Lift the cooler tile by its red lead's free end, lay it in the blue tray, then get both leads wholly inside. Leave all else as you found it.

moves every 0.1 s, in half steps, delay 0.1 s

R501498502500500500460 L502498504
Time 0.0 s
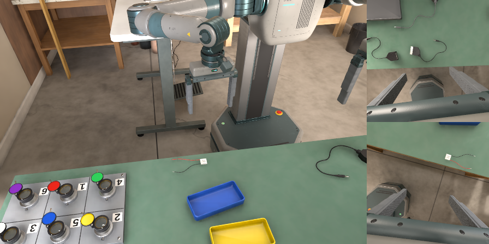C541 R522646427500600500403500477128e466590490 L628619403500600500403500477128e685569464

R496498495500508500460
R485500485500520500460
R469502467498540501460
R453504450498558501460
R441506438498574501473
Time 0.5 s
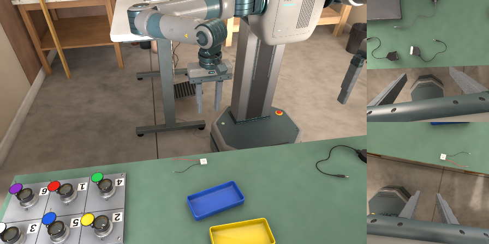C541 R518646423500600500400500493034e466590489 L628619403500600500403500477128e685569464

R436510429500582500500
R432512426500586500500
R432516426498588501500
R432520426498588501500
R433524428498588501500e521502467
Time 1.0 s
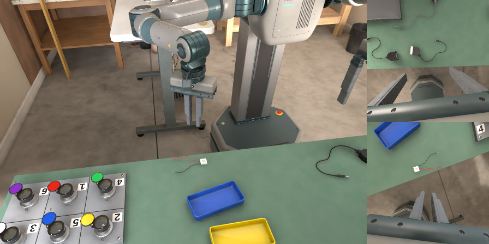C541 R506649409501600501412500547020e468591485 L628619403500600500403500477128e685569464

R433530428498588501500e523504462
R434538430499590503500e527504461
R441546436499584503500
R446552443499578503500
R457552455498562501500
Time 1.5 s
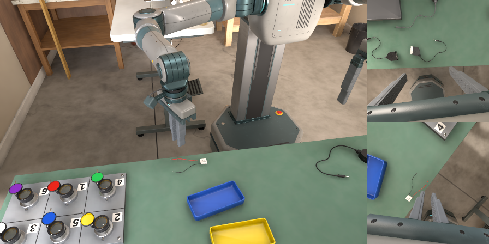C541 R493657396501600501452499588020e473592478 L628619403500600500403500477128e685569464

R469546467496546502500
R481532480496528502500
hold
hold
hold
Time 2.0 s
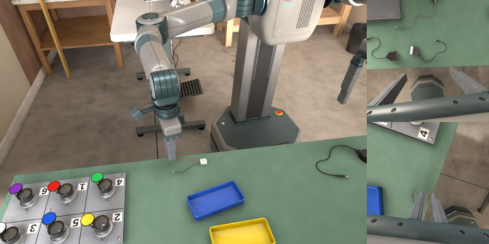C541 R489663391500600500471500596020e475594476 L628619403500600500403500477128e685569464

hold
hold
hold
R502496504
R502494506
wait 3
R503498503
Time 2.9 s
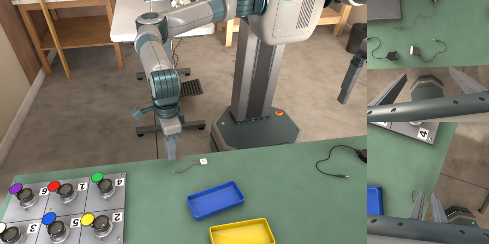C541 R489663391500600500471500596020e474594476 L628619403500600500403500477128e685569464

R504508505
R506518510502502499500
R505530511
R504534509
R504532505
R503524503
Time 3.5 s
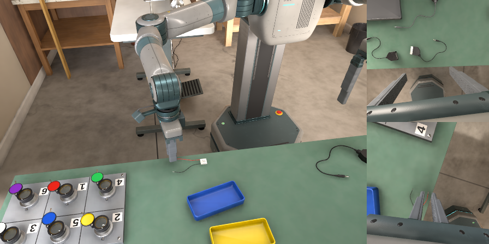C541 R490668392500600500472500596020e474596476 L628619403500600500403500477128e685569464

R503514503
hold
hold
R501498502498500501480
hold
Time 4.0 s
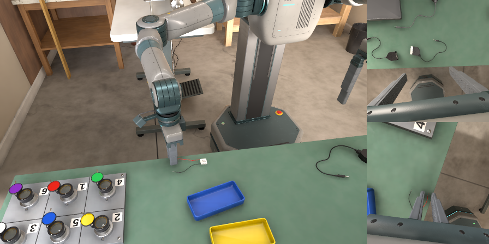C541 R490671392500600500472500596018e474597476 L628619403500600500403500477128e685569464

hold
hold
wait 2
R502488504
R504478505
R509460505
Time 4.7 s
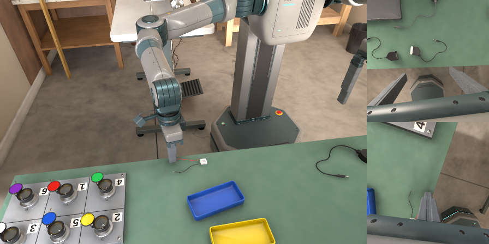C541 R490670393500600500472500596000e474596477 L628619403500600500403500477128e685569464

R513444505
R520426507
R525412509e507470491 Le491500499
R532402510
R540396512503500501500
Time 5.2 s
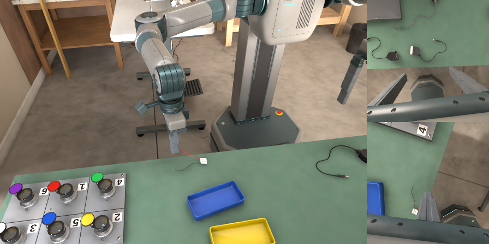C541 R493657393500600500472500596000e473592477 L628619403500600500403500477128e685568464

R546398507503498501500
R551404498
R554418484500496500500
R559430469500496500500
R560448451500496500500
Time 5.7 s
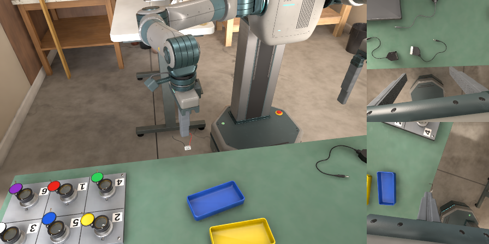C541 R503640392500600500471500596000e478587472 L628619403500600500403500477128e685568464

R562462435500496500500
R560478421500496500500
R561490412500496500500e593482418
R559496408500496500500
R558500406498496501500
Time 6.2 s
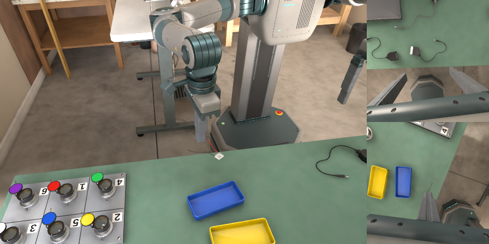C541 R514635377500600501468499595000e493583457 L628619403500600500403500477128e685568464

R557500407498496501500
R553504409496496502500
R548504417496496502500
R541504431497496503500
R530502448
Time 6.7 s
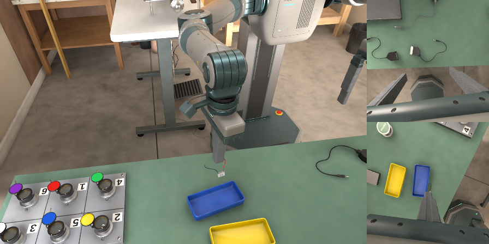C541 R524636359501600501466499594000e516581443 L628619403500600500403500477128e685568464

R522500465499498503500
R514500481
hold
hold
hold
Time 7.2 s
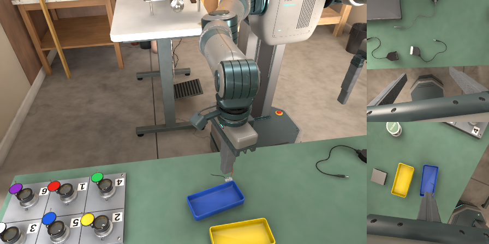C541 R527637354500600501465499594000e528580439 L628619403500600500403500477128e685568464

hold
hold
hold
hold
R502498510
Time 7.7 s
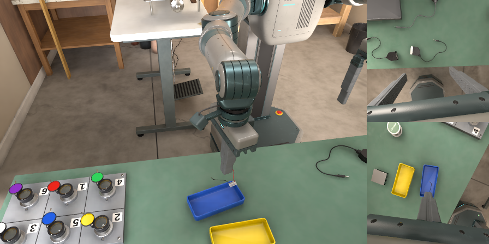C541 R527637354500600501465499594000e528580439 L628619403500600500403500477128e685568464

hold
hold
hold
R503496507
hold
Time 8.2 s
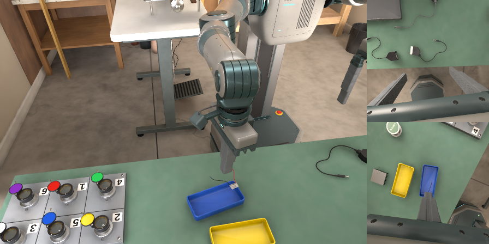C541 R527637354500600501465499594000e526581439 L628619403500600500403500477128e685568464

hold
hold
hold
R500512506497498499500
R498528505
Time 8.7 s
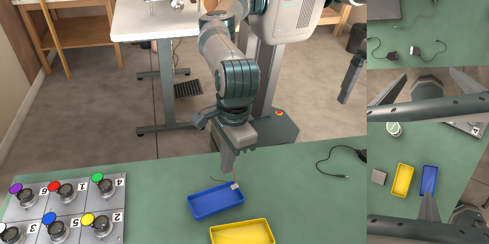C541 R527637355500600501465499594000e526581439 L628619403500600500403500477128e685568464

R490546502
R481554497497500499500
R469552489494500500500
R456548484490500502500
R449544482486500504500
